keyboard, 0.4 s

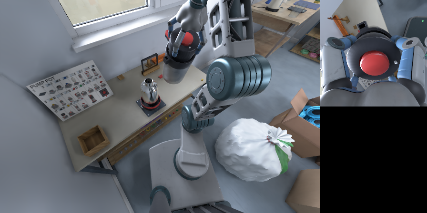R 106 272 516, -6 94 32, -57 23 -79, 124, tips 0 -71 158, 72 0 158, 0 72 158, -71 0 158. Base. Camera 787, 0 84 54, 100 0 0

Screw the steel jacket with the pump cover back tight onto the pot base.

> a41 r21 s57 i1 q1 j4 x15
